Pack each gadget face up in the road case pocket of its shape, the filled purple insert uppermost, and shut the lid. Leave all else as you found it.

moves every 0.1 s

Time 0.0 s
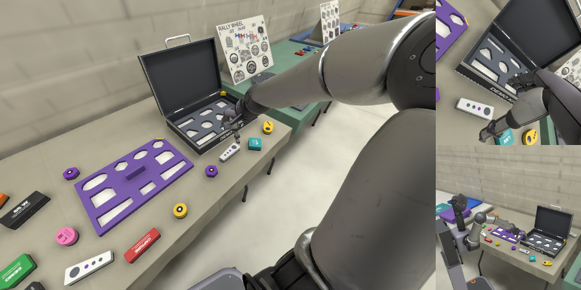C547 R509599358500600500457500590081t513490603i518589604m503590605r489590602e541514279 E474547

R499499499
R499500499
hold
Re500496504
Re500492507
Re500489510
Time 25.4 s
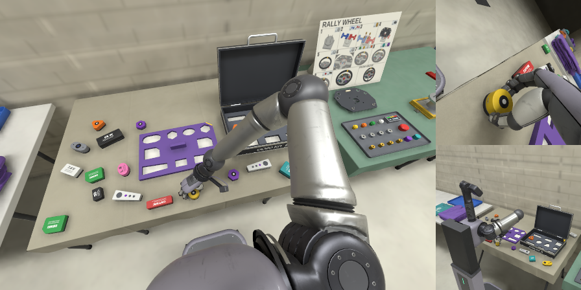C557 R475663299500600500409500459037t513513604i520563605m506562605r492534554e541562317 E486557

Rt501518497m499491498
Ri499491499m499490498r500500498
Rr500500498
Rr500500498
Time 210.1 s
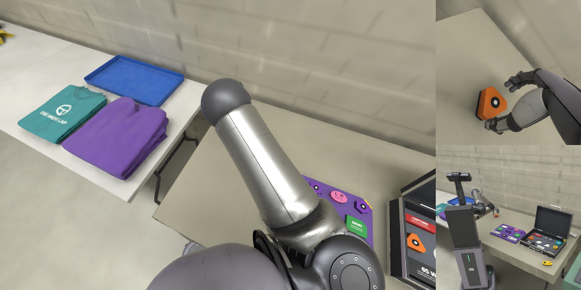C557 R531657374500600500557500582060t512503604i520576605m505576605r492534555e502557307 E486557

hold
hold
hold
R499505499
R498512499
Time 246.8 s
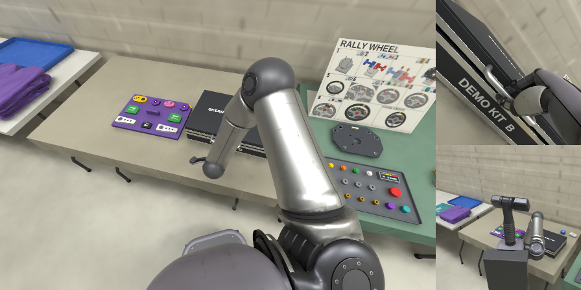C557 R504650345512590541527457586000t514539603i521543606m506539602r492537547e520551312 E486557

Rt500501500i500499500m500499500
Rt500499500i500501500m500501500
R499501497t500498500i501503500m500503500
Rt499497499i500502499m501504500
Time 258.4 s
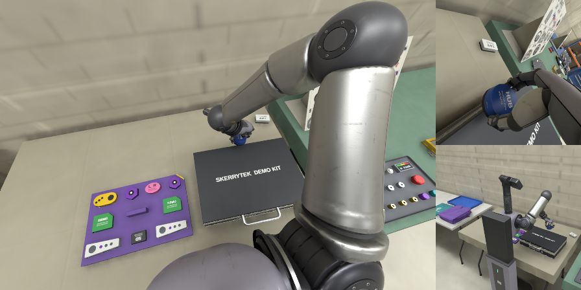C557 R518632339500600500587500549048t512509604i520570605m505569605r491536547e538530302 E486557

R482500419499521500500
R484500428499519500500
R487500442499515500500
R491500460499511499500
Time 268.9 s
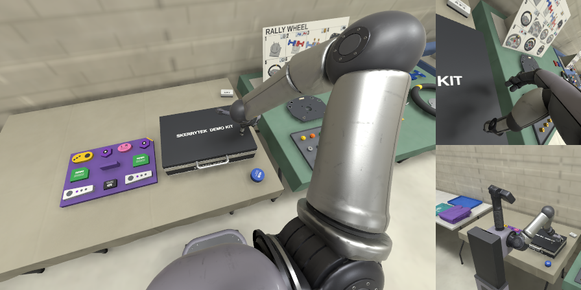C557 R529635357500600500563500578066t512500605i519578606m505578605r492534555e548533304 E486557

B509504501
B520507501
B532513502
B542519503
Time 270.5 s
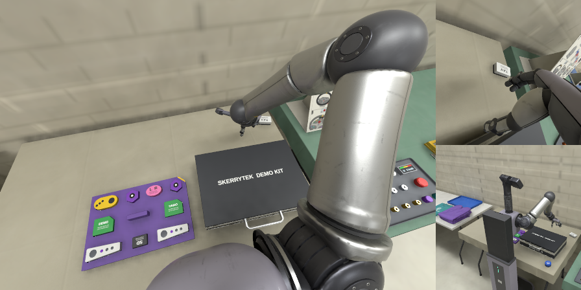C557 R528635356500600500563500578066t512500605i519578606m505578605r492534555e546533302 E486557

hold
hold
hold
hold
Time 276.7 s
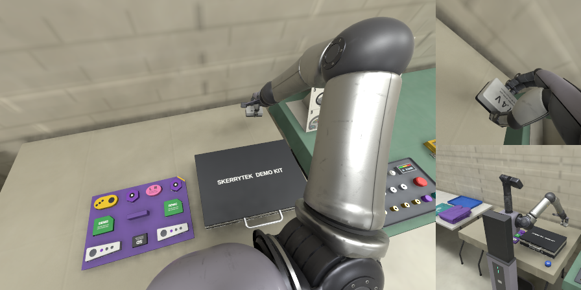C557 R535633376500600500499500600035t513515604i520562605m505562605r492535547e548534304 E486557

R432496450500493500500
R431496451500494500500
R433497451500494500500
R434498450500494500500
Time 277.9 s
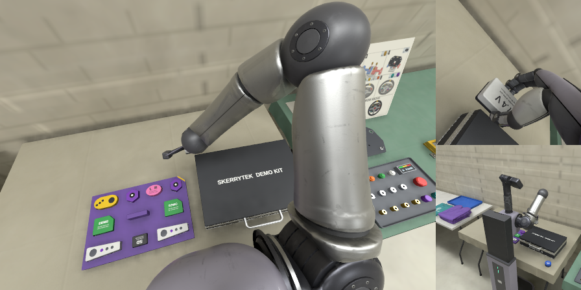C557 R476632332500600501481499598035t513515604i520562605m505562605r492536547e528531302 E486557

hold
R498499498500499500500
hold
hold
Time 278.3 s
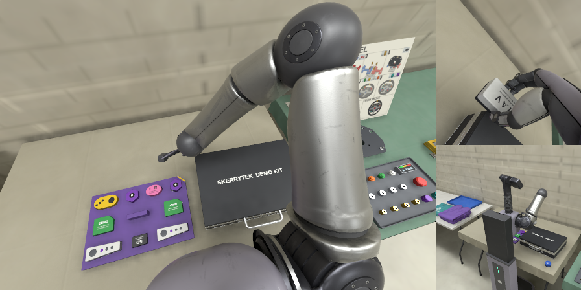C557 R474632331500600501480499598035t513515604i520562605m505562605r492536547e527531301 E486557

B497500500
B490500500
R500499499 B480500500
B469500500
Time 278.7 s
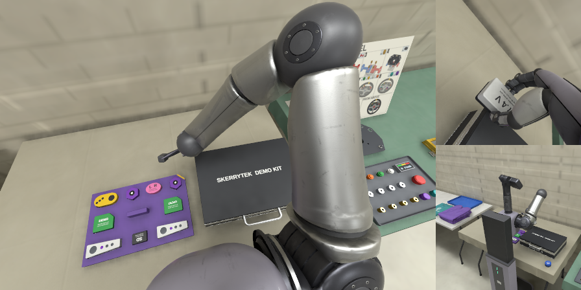C557 R474633330500600501480499598035t513515604i520562605m505562605r492536547e527530300 E486557

B459499500
B450499500
B443499500
B438500499
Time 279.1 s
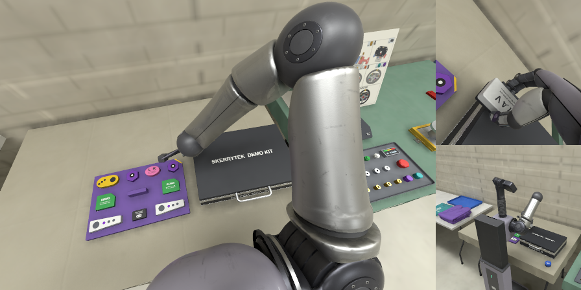C557 R474632331500600501480499598035t513515604i520562605m505562605r492536547e527530301 E486557

B434500499
B432500500
B432499500
B434499500
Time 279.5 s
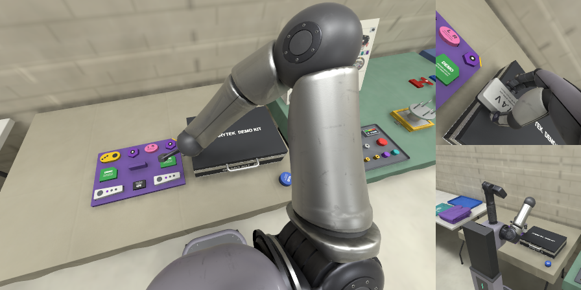C557 R474632331500600501480499598035t513515604i520562605m505562605r492536547e528531298 E486557

B438499500
B443500500
B450500500
B459499500
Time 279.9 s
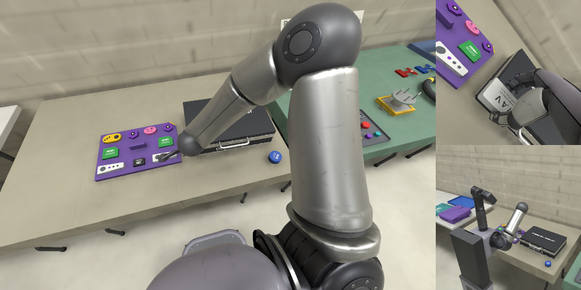C557 R474632331500600501480499598035t513515604i520562605m505562605r492536547e527531300 E486557

B469499500
B479500500
B489500500
hold
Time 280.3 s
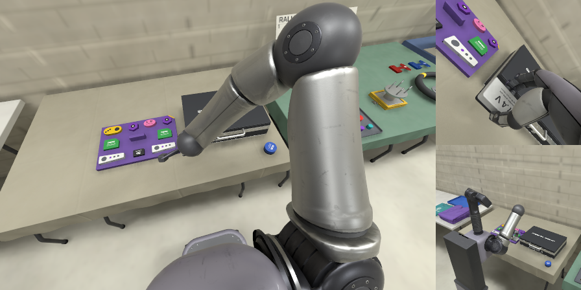C557 R474632331500600501480499598035t513515604i520562605m505562605r492536547e527531303 E486557

hold
hold
hold
hold
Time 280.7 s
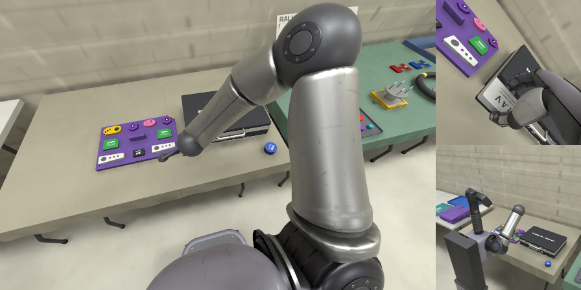C557 R474632331500600501480499598035t513515604i520562605m505562605r492536547e527531301 E486557

R499508499
R499519501
R499533502
R499543503
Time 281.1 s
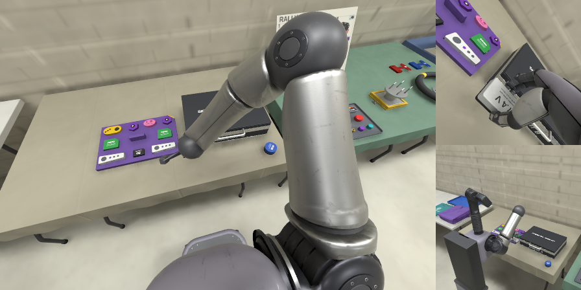C557 R474636331500600501480499598035t513515604i520562605m505562605r492536547e525534304 E486557

R498548504
R498551503499500500500
R498550503
R499547502
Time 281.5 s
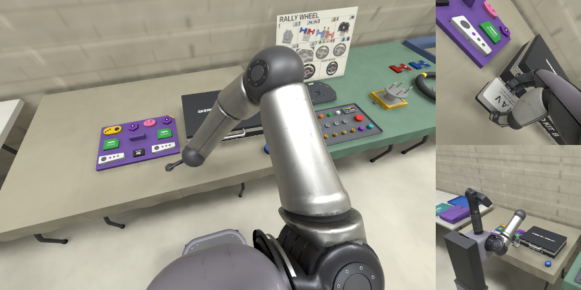C557 R474654333500600500480500598035t513515604i520562605m505562605r492536547e520547311 E486557

R500537501t502518496r500501500
R500525500
R500514499
hold
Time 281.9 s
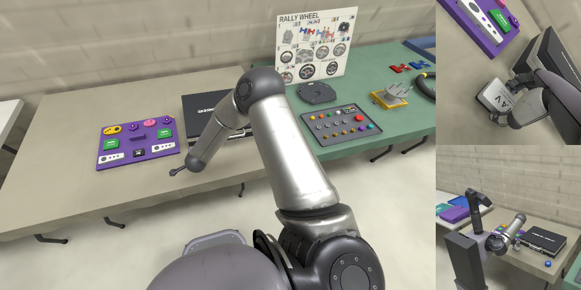C557 R474664333500600500480500598035t513515604i520562605m505562605r492537547e518556313 E486557

hold
hold
hold
Rt501509498i500495499m500495499
Rt499500500i500499500m500499500
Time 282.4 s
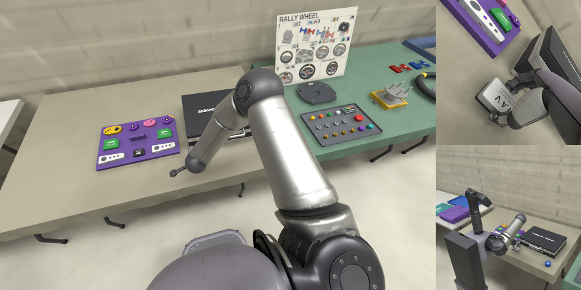C557 R474665333500600500480500598036t513514604i520562605m505562605r492537547e518557313 E486557

Rt500499500i500502500m500502500
Rt500498500i500503500m500503500
Rt500497500i500504500m500504500
Rt500494500i500507500m500507500r500499502
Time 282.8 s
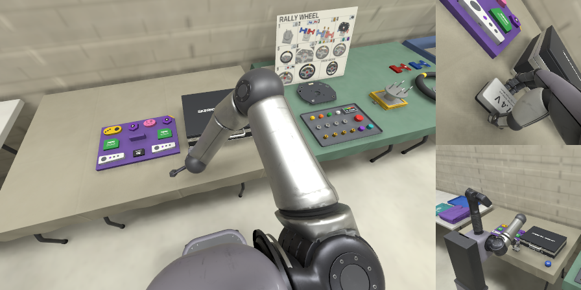C557 R473665333500600500480500598042t513511605i520566605m505566605r492537547e518557313 E486557

Rt500495500r500499504
Rt500497500r500499504
Rr500499505
Rr500499504
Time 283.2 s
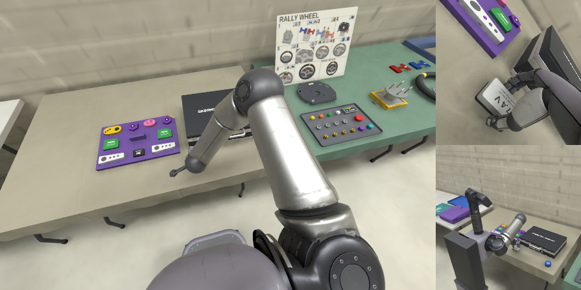C557 R474665333500600500480500598051t513507605i520571605m505571605r492535552e518557313 E486557

Rr500499504
Rt500501500
hold
hold
R499494499e506497501
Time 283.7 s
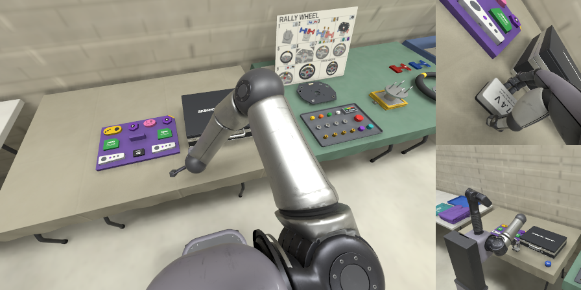C557 R474665333500600500480500598051t513507605i520571605m505571605r492534555e518557313 E486557

R499483499e507488498
R500467500e510473493
R500450500
R502438500
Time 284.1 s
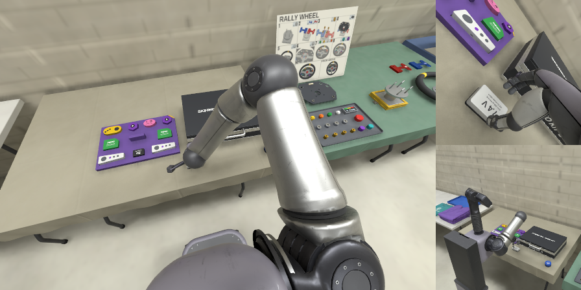C557 R473656333500600500480500598051t513508605i520571605m505571605r492534555e520550312 E486557

R505432502500502500500
R517437509500507500500
R532449518500514500500
R547466527500519500500
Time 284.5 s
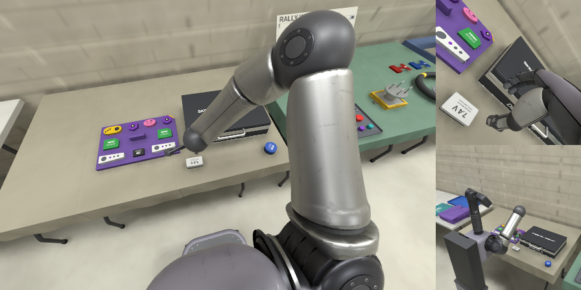C557 R480634337499600500489500599051t513508605i520571605m505571605r492534555e528533304 E486557

R557481534500523500500
R560492536500525500500e532497499
R560497536500525500500
R553499531500522499500
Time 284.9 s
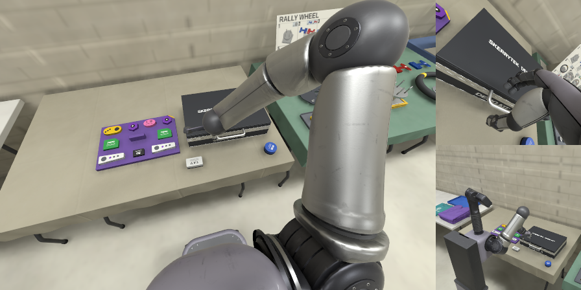C557 R499631349499600500516500599051t513508605i520571605m505571605r492534555e538530302 E486557

R543499524500518499500
R528499516500512499500
R515499508
hold
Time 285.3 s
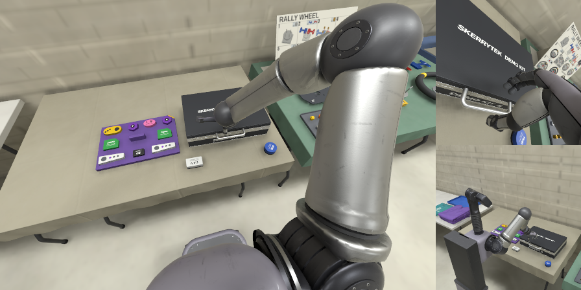C557 R508631354500600500529500596051t513508605i520571605m505571605r492534555e543531302 E486557

hold
hold
hold
B500497503
B499489510
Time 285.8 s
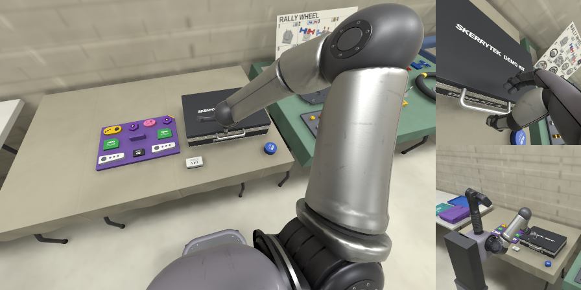C557 R509631354500600500529500596051t513508605i520571605m505571605r492534555e543531302 E486557

B497478521
B496466532
B495455542
R502500500 B494446549
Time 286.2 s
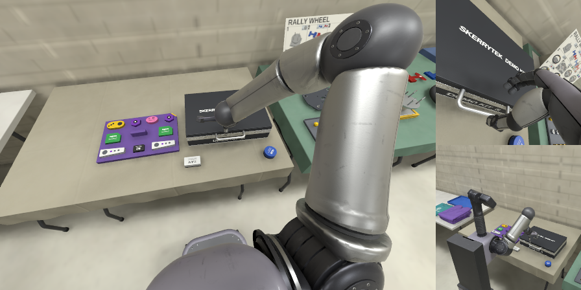C557 R509631354500600500529500596051t513508605i520571605m505571605r492534555e544531302 E486557

B494440555
B495436560
B495435562
B494435561
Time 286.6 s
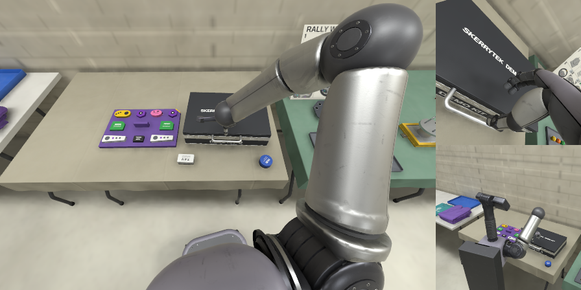C557 R509631354500600500529500596051t513508605i520571605m505571605r492534555e543531302 E486557

B494438558
B495443553
B496451546
B496460538
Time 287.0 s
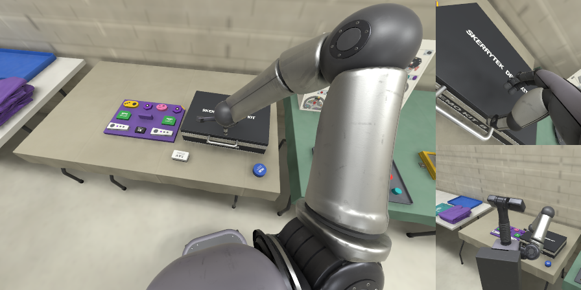C557 R508631354500600500529500596051t513508605i520571605m505571605r492534555e542531302 E486557

B497471528
B498483517
B499494506
hold
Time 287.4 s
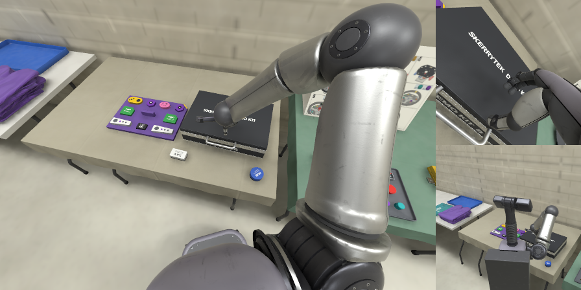C557 R508631354500600500529500596051t513508605i520571605m505571605r492534555e541531302 E486557

hold
hold
hold
Rt500506500i500494500m500494500
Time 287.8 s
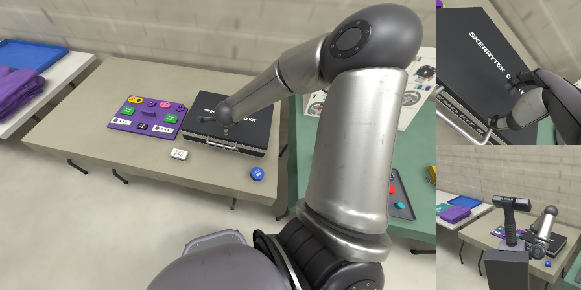C557 R509631354500600500529500596051t513508605i520571605m505571605r492534555e543531302 E486557

Rt500512500i500488500m500488500
Rt500512500i500488500m500488500
Rt500511500i500489500m500489500
Rt500503500i500495500m500495500
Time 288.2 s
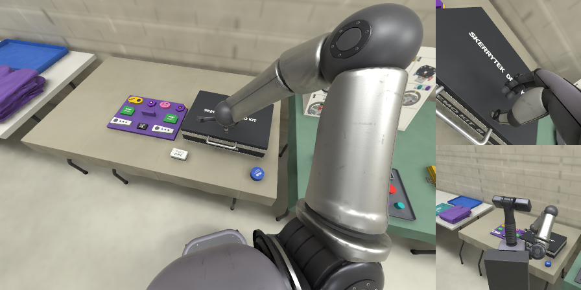C557 R509631354500600500529500596029t513518605i520560605m505560605r492534555e543531302 E486557

Rt500503500i500496500m500496500
Rt500501500i500499500m500499500
Rt500506498i499496499m500496498r500500499
Rt500501500i500499500m500499500r500499500
Rt500506499i500497499m500497499r500500499
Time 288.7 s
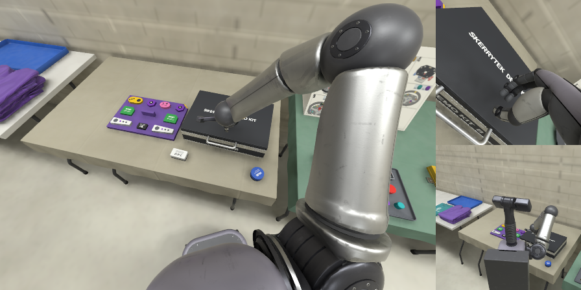C557 R509631354500600500529500596016t513524604i520553605m505553604r492534555e543531302 E486557

Rt500510498i499495499m500496499r500500498
Rt499500500i500501500m500501500r500500501
Rm500503501r500500501
hold
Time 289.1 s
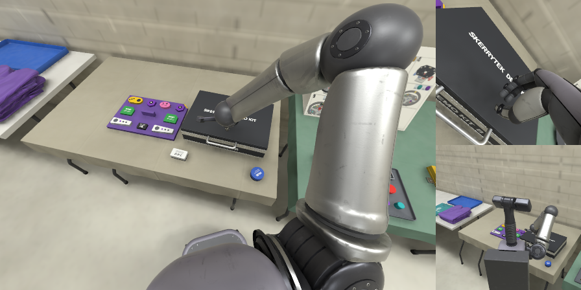C557 R509631354500600500529500596011t513529603i519552605m505552604r492534555e543531302 E486557

Rt500497501
hold
R496500496501500500500
R489501487506499498500
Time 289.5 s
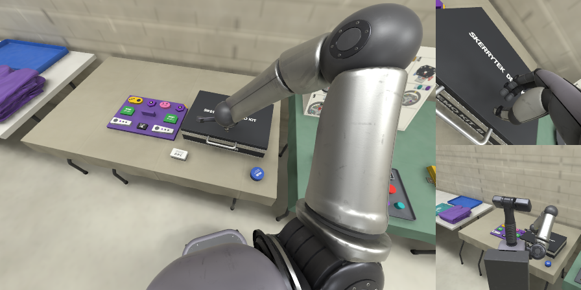C557 R508631354500600501529499596018t512524605i520554605m505555605r492534555e542531302 E486557

R481507477512499496500
R475519468522499493500
R473531466528498491500
R478538473529498492500
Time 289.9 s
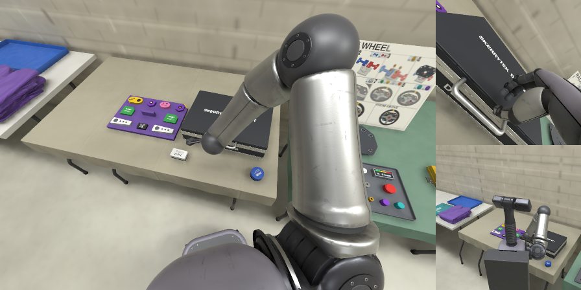C557 R503636347507598519528479594018t512524605i520554605m505555605r492534555e530534305 E486557

R486539484524498495500
R494534495516499498500
R499526502
R501515503
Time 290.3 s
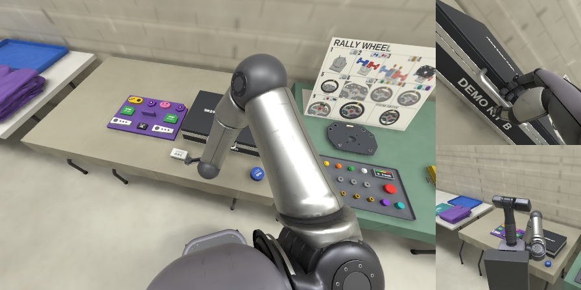C557 R500648344511591540525458587018t512524605i520554605m505554605r492534555e515548310 E486557

hold
hold
hold
Rt500502500m500499500
R500500500t500506500i500496500m500496500
